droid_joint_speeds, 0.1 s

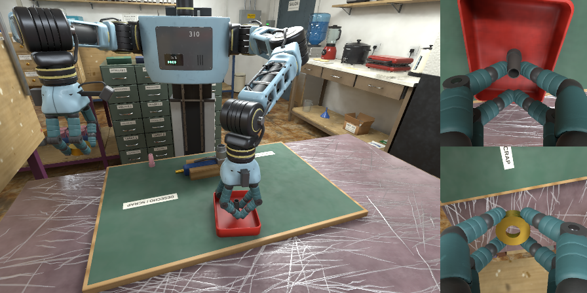R joints 97 32 -95 73 -84 91 -146, 567 -182 204, 0 -1 -100, 99 12 0, 15, tips 19 -16 130, 19 15 130, -19 14 130, -19 -16 130. L joints 91 20 -115 60 100 -65 -44, 604 162 58, 9 1 -100, -14 99 -1, 7, tips 18 12 129, 19 -12 129, -19 -5 127, -19 5 127. Torso joints 682. Base. Camera 1004 107 435, -88 2 -47, 2 100 1

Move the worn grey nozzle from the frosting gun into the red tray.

[0.00, 0.00, 0.00, -0.01, 0.00, 0.00, 0.00, 1.00, 0.000, 0.000, 0.000, 0.000, 0.000, 0.000, 0.000, 0.000, 0.000, 0.000, 0.000, 0.000, 0.00, 0.00, 0.00, -0.01, 0.00, 0.00, 0.00, 1.00, 0.000, 0.064, 0.032, 0.010, -0.102, 0.091, 0.000, -0.063, 0.061, 0.000, 0.063, 0.061, -0.001, 0.000, 0.000, 0.00]
